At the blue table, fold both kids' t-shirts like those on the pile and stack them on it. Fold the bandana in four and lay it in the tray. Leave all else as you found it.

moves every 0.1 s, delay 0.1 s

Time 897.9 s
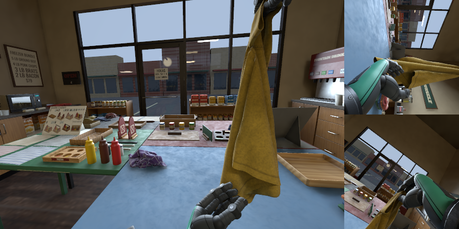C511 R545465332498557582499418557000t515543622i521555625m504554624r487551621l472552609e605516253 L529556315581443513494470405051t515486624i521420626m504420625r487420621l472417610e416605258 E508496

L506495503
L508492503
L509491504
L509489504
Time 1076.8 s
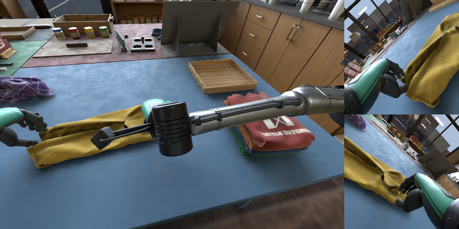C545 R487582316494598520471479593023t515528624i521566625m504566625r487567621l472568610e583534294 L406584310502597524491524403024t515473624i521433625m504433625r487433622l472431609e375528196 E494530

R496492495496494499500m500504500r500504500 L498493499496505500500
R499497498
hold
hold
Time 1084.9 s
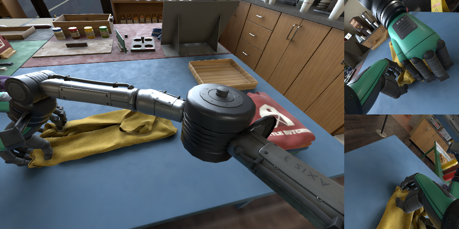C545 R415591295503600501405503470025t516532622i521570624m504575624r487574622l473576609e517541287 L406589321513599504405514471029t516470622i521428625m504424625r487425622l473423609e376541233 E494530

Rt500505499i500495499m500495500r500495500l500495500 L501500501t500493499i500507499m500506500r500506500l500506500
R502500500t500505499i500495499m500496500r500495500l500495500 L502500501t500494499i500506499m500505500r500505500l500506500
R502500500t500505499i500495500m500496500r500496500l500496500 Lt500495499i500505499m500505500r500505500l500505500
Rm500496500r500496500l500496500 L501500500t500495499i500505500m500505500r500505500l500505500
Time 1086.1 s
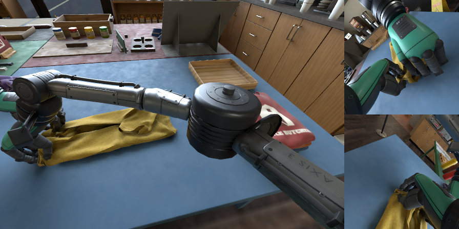C545 R417591296504600501405504470002t516543621i520559624m504561623r487559622l472561609e520541289 L408589322513599504405514471005t516459621i521440624m504438624r487440622l473438609e376541234 E494530

L501500500t500494498i499506499l500501500
Rt501507497i500494498m500497499r500497500l500497500 Lt500493498l500501500
Ri500493498 Li500507498m500503499r500502500l500502500
Lt500492497
Rt501507498 Li500507498
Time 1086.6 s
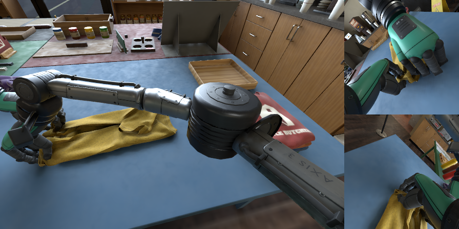C545 R417591296504600501405504470000t516543621i521558624m504558624r487557622l472558609e520541289 L408589322513599504405514471004t516459622i521440624m504439624r487442622l472440609e376541234 E494530

hold
Rr500499499
Rt501508497i499493498m500497500r500498499l500499500 Lm500503499
Ll500501500
Ri499492498 Lr500501500
Rt501509497m500497499r500498500l500499500 Li500508498
hold
R501500501i500492497l500499500 L500500500t500491497
R501495501500500501500t501510496i500491497m500497499l500499500 L501496501
R502489500e505493503 L501490501500500501500
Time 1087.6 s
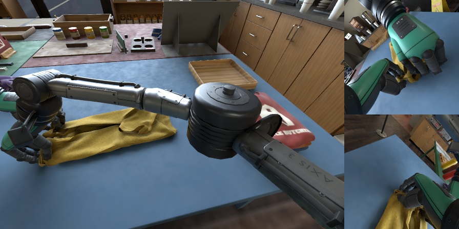C545 R417591296504600501405504470000t516543622i521558625m504557624r487554622l472556609e520541289 L408589322513599504405514471004t516459622i521440625m504440624r487444622l472442609e376541234 E494530

R503482500500500502500r501499500e507490505 L503483502499500502500m500503500
R505478501500500502500e508490505 L504479502499500502500l500501500
R506477501499500502500e508490505 L505478502500500502500i499508497r500501500
R506477501r500499500e508486504 L505477503t500490497m500504499
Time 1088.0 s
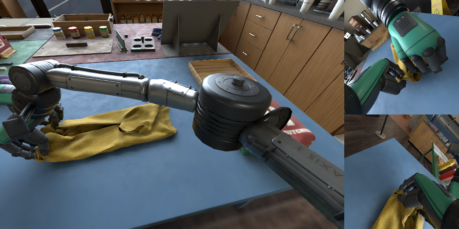C545 R418584296501600501405501470000t516543622i521558625m504556624r488553622l472555609e522538291 L409583323511599503405512471004t516459622i521440625m504440625r487444622l472442609e376540235 E494530

R508478501l500499500e508482504 L507478503i499509497
R510478502e509483504 L509478504
R513478503500500499500 L512479505500500499500t501489496r500501500l500501500
R516478503500500498500 L515479506i500510497
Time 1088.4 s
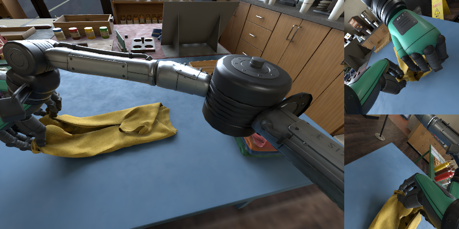C545 R422575297500600500405500470000t516543622i521558625m504556624r488552622l472554609e526531293 L412574324510599504405511470003t516459623i521440625m503441625r487445622l472443609e377538237 E494530

R518479505e515484505 L517479507500500498500m501504498
R520480506501500498500e517480504 L519479508
R521482506e517483504 L520481508
R521483505 L521483507501500499500
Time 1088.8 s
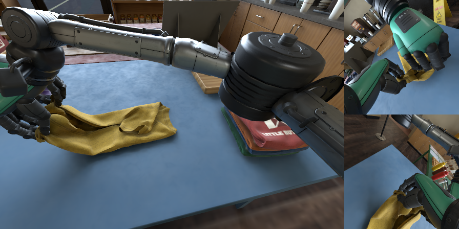C545 R429566299502600501404503470000t516543622i521558625m504556624r488552622l472554609e533524295 L419565327512599503405513471003t517459623i521440625m504441625r487446622l472444609e378537241 E494530

R522486506499500500500 L522486507500500500500
R523486507499500501500 L523487508500500501500
R525488507499500503500 L525488509499500503500e509493517
R527488507499500504500 L527488509499500504500e511491520
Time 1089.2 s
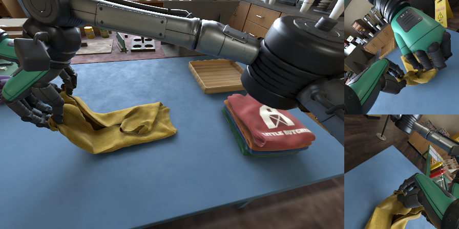C545 R438560302502600501404502471000t516543622i521558625m504556624r488552622l472554609e542522297 L428559331512599504405513471003t517459623i521440625m504441625r487446622l472444609e381536247 E494530

R529490508498500505500 L528489509499500505500e512492520
R529492508498500505500 L528492509499500505500e514493522
R528494508498500505500 L527494510499500506500e515493521
R528496508498500505500 L527495509499500506500e516492520
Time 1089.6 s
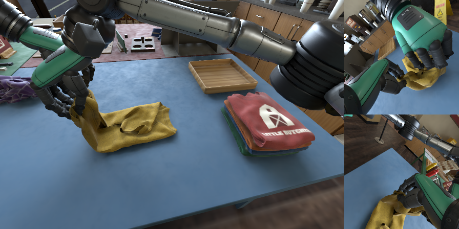C545 R450555306495600499405495471000t516543622i521558625m504556624r488552622l472554609e555523298 L440555335505600501405505471003t517459623i521440625m504441625r487446622l472444609e386533256 E494530

R528499508498499505500 L528499508498500505500
R526501507498499505500 L526501507499500505500
R516503504498500503500 L516502505
L506500501500500501500r500501500
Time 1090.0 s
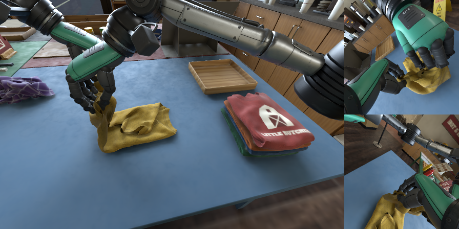C545 R461555309487599496406486470000t516543622i521558625m504556624r488552622l472554609e568528298 L451554339497600499405497471003t517459623i521440625m504441625r487446622l472444609e393530264 E494530

R499499499500500500500
R499499499
hold
hold
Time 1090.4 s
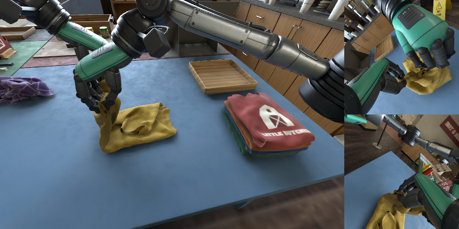C545 R462555309486599495406485471000t516543622i521558625m504556624r488552622l472554609e570529298 L452554339496600499405496470003t517459623i521441625m504441625r487446622l472444609e394530265 E494530

L500500500
hold
R501500500 L501500500500500501500
R508502502500500502500 L508502503499500503500
